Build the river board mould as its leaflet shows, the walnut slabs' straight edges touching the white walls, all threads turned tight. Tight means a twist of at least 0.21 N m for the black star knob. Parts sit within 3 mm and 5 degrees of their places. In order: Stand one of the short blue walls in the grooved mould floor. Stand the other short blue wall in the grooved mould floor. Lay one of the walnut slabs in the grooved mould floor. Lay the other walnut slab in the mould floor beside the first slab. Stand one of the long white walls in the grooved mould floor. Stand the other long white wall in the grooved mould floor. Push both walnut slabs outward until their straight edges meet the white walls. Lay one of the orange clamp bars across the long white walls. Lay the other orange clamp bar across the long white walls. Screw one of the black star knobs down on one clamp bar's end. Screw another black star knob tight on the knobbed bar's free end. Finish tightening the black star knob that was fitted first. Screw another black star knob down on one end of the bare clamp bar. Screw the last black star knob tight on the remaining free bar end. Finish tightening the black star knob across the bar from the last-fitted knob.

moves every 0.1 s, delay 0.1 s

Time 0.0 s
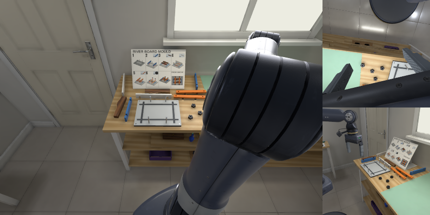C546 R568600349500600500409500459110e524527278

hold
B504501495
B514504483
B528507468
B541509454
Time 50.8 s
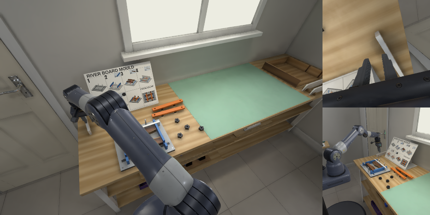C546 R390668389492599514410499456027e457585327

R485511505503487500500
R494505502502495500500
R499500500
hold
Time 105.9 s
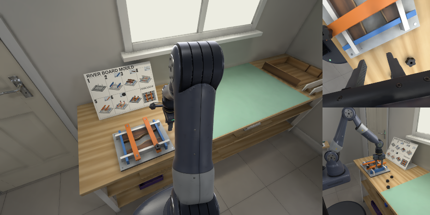C546 R513660379499600500451500587045e518541321

R521501540501448499500
R521502539501449500500
R521506538500452500500
R516521529500463500500
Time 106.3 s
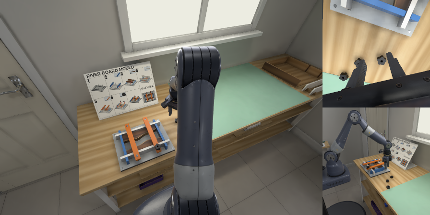C546 R521661394500600500408500538045e522549331

R511536519501475500500
R505537508501487500500
R502530502
R500515499
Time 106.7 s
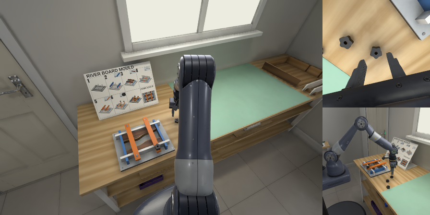C546 R525676402500600500400500507045e523559341

hold
R500499499
hold
R500501499
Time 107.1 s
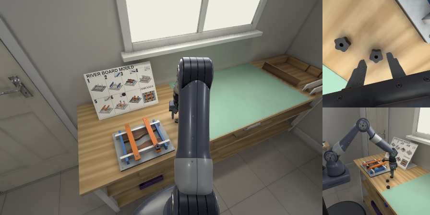C546 R525678401500600500400500507045e523559342

R500508499
R500515499
R500517500
R500514500
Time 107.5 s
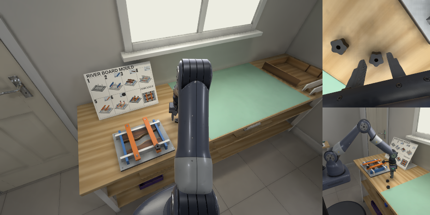C546 R525684401500600500400500507045e523562344

R500508499
hold
hold
R501500499500499500460
R501500499500499500460
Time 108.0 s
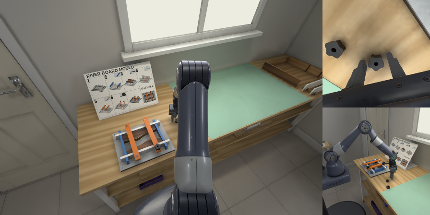C546 R525685401500600500400500507044e523564345

R500499500500500500460
hold
hold
hold
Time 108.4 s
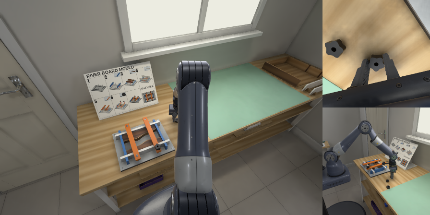C546 R525685402500600500400500507031e523564345

hold
hold
R500499498
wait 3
R500488499
R500475499500499500500
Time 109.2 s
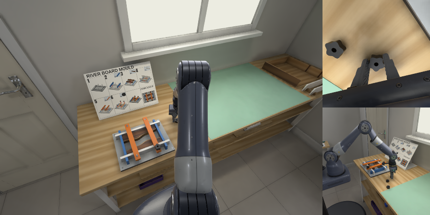C546 R525684401500600500400500507031e523563344

R497462499500494500500
R493455498500486500500
R485462496500471500500
R478476494500458500500
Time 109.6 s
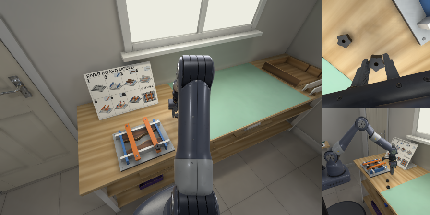C546 R522667401500600500401500483031e521554336

R474487494500452500500
R474491494500451500500
R474495494500451500500
R474496494500450500500
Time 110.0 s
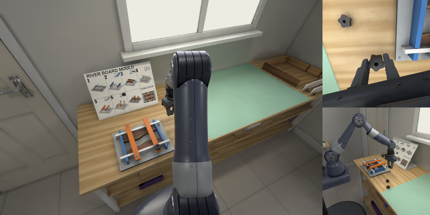C546 R510663398500600500438500421031e516551333

R474498494500451500500
R474499494501451500500
R475499494501451501500
R475499494500451500500
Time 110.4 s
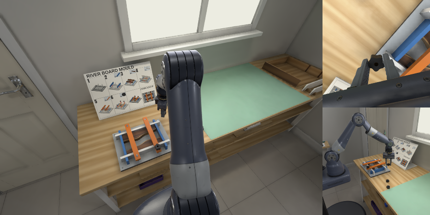C546 R501662396501600500498500400031e510550332

R474500494500451500500
R474500494500451500500
R475500494500451500500
R475500494500451500500
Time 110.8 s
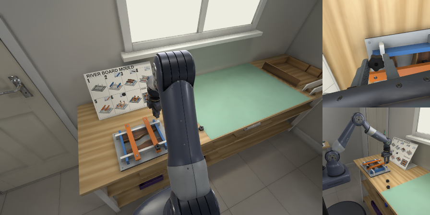C546 R489662394501600500566500425031e505550331

R475501494500452500500
R476502494500453501500
R481505496500462501500
R487506497500473500500
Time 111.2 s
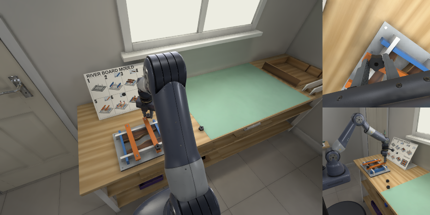C546 R478664392500600500600500491031e500552330

R494504498500487500500
hold
R500499499500499500500
hold
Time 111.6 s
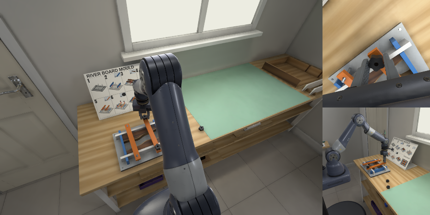C546 R476665392500600500600500503031e499552331

R501500499
R502501500
R502502500
R501503500
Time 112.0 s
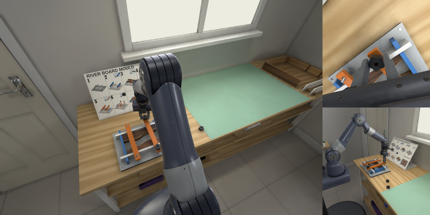C546 R476666392501600500600499504031e498553331

R501505499
R501507499
R501508499500503500500
R501505500501516500500
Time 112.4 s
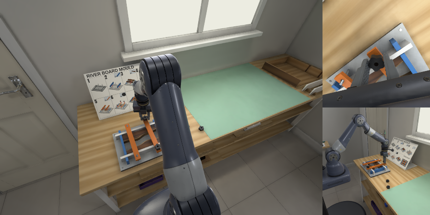C546 R476669392501600500600499502031e498554333

R501501500501531500500
R501500500500543500500
R501500500500550500500
R501500500500552500500
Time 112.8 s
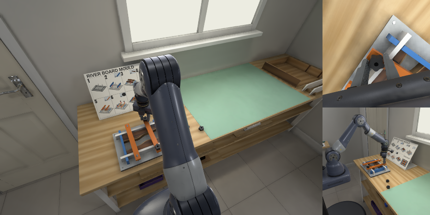C546 R476669392501600500585500447031e498554333

R501500500500553500500
R501500499500552500500
R502500499500552500500
R502500499499552500500
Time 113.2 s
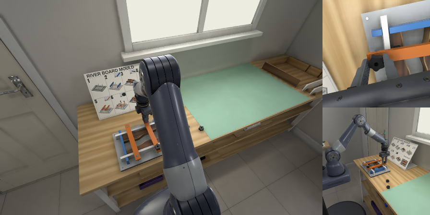C546 R476669392500600500531500405031e498554333

R501500499499552500500
R501500499500553500500
R501500499499552500500
R501500499499552500500
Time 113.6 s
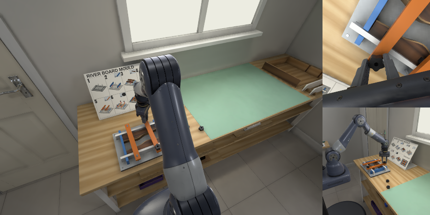C546 R476669392500600500446500416031e498554333

R501500499500552500500
R501500499500552500500
R501500499499553500500
R501500499499552500500
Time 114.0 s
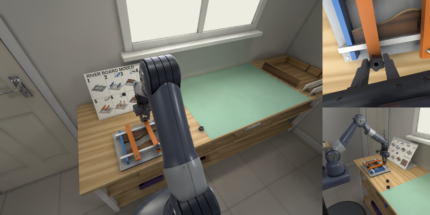C546 R476669391500600500405500469031e498554333

R501500499500552500500
R501500499500552500500
R501500499500552500500
R500500499500553500500
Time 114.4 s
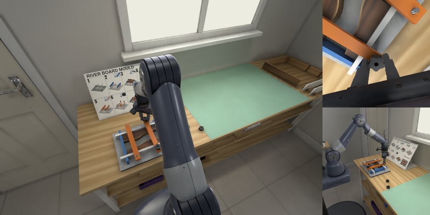C546 R476669391500600500416500554031e498554333

R500500499500552500500
R500500499500552500500
R501500500500552500500
R501500500500551500500
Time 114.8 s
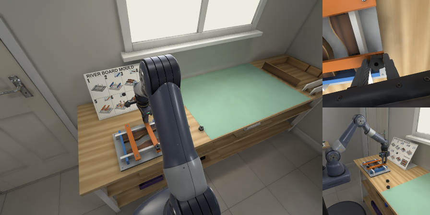C546 R476669392500600500469500595031e498554332

R501500500500552500500
R501500500500552500500
R501500500500551500500
R501500500500546500500
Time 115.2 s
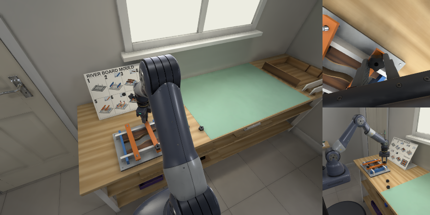C546 R476669392500600501545499590031e498554333

R501500500500539500500
R501500500500523500500
hold
hold
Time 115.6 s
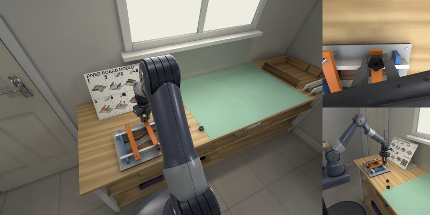C546 R476669392501600501580499560031e498554333

hold
R501500500500500500510
R501500500500500500508
hold
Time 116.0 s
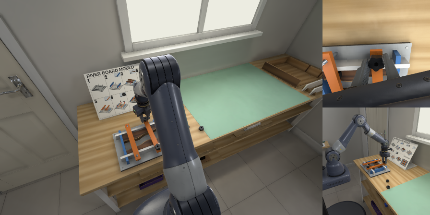C546 R476670392501600501580499560041e498554333

R500499499
R500499499500491500500
R500499499500475500500
R501499499500461501500
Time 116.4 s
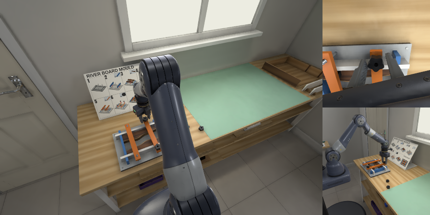C546 R476670392501600501569499573039e498554333

R501499499500452501500
R501499500501448500500
R500499500501447500500
R500499499500447500500
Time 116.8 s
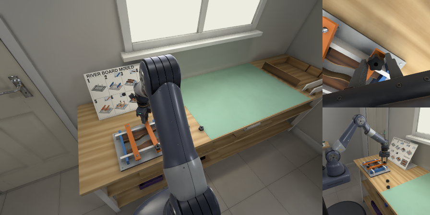C546 R476669392500600501500499600039e498554332

R501499499500446500500
R501499499500446500500
R501499499500446500500
R501500499500446500500
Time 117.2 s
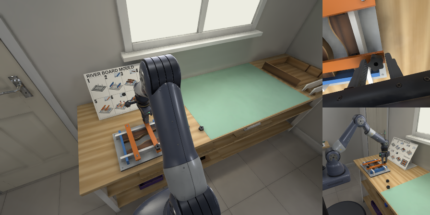C546 R476669392499600500428499569039e498554333

R501500499500447500500
R500499499500446500500
R500499499500446500500
R501499499500447500500
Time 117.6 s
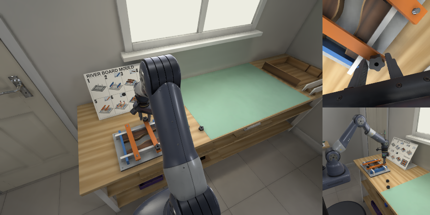C546 R476669391500600500400500506039e498554333

R501499500500446500500
R501499500500446501500
R501500499500446501500
R501499499501447500500
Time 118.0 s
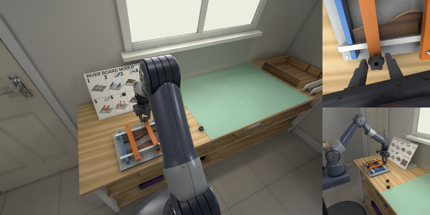C546 R476669392499600499434499425039e498554333

R501499499501447500500
R500499499500446500500
R501500499500446500500
R501499500501447500500
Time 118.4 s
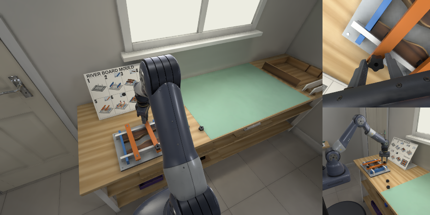C546 R476669391500600499499499400039e498554333

R501499500501446500500
R500499499500450500500
R500500499500455500500
R500499500500468500500
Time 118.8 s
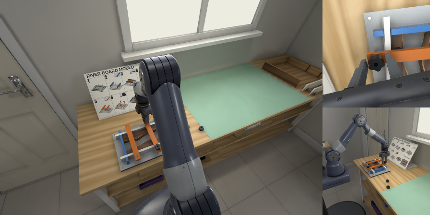C546 R476669392501600500574499432039e498554333

R501499499500485500500
hold
hold
R500499500500500500461
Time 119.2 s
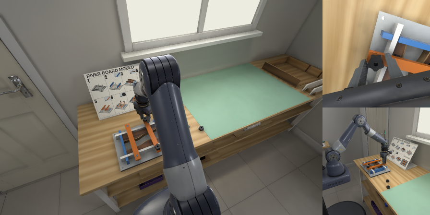C546 R476669391501600500582499443039e498554333

hold
hold
R501500499
R501500499500509500500
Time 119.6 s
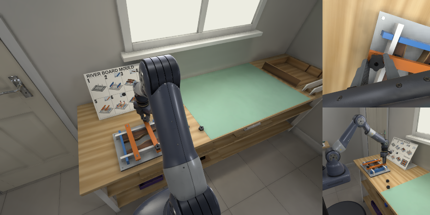C546 R476669392501600500582499443031e498554333

R501500499500524500500
R501500499500539500500
R501500499500548500500
R501500499500552500500
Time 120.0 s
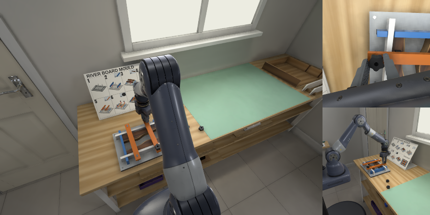C546 R476669392501600500552499414031e498554333

R501500499500554500500
R501500499500554500500
R501500499500554500500
R501500499500555500500
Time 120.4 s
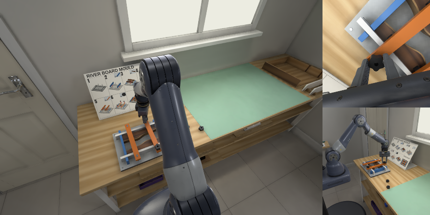C546 R476669392500600500465500406031e498554333

R501500499500554500500
R501500499500554500500
R501500499499553500500
R501500499499554500500
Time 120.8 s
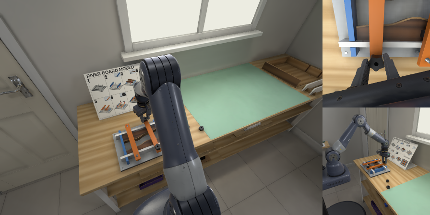C546 R476669391500600500408500460031e498554333

R501500500500555500500
R501500500500553500500
R501500500500554500500
R501500500500554500500
